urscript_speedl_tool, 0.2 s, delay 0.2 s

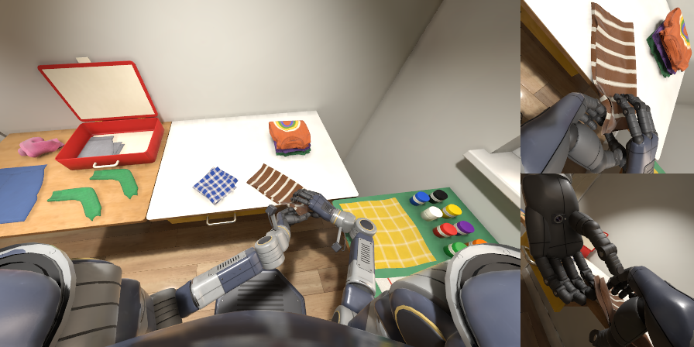R 160 662 311, -56 71 43, -56 -71 43, 67, tips 15 5 124, 21 88 126, 3 88 125, -13 88 122, -27 90 109. L 156 622 261, 89 22 41, 44 -69 -57, 46, tips 15 -16 124, 21 -78 125, 4 -77 125, -13 -78 122, -27 -80 110. Base. Head 0 54. Camera 1430, 0 81 58, 100 0 0

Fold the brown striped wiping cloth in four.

speedl(in_tool([0.001, 0.030, -0.017, 0.00, 0.00, 0.00]), a=5) # right
rq_move(75) # right
set_thumb([0.000, 0.000, 0.000]) # right
set_index([0.000, 0.000, 0.000]) # right
set_middle([0.000, 0.000, 0.000]) # right
set_ring([0.000, 0.000, 0.000]) # right
set_little([0.000, 0.000, 0.000]) # right
speedl(in_tool([0.000, 0.000, 0.000, 0.00, 0.00, 0.00]), a=5) # left
rq_move(132) # left
set_thumb([0.000, 0.000, 0.000]) # left
set_index([0.000, 0.000, 0.000]) # left
set_middle([0.000, 0.000, 0.000]) # left
set_ring([0.000, 0.000, 0.000]) # left
set_little([0.000, 0.000, 0.000]) # left
set_base([0.000, 0.000, 0.00])
set_head([0.00, 0.00])
